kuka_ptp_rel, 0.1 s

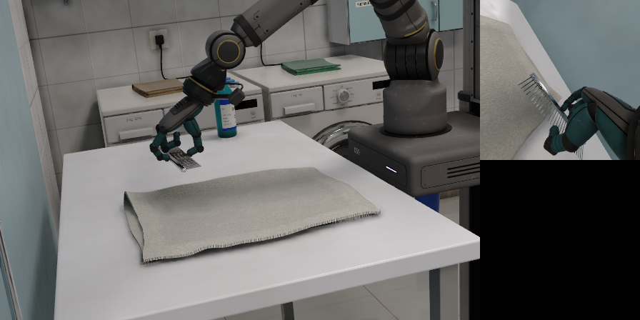R joints -43 33 -40 97 22 21 -11, 584 80 74, 2 -16 -99, 100 10 0, 20, tips 13 17 90, 14 61 91, 5 38 54. Torso joints 538. Camera 722 1164 374, -22 -94 -28, -96 25 -10

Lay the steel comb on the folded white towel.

PTP_REL {A1 -2.98, A2 2.77, A3 -1.30, A4 -2.30, A5 -0.41, A6 1.39, A7 4.28}
GRIP(5.0)
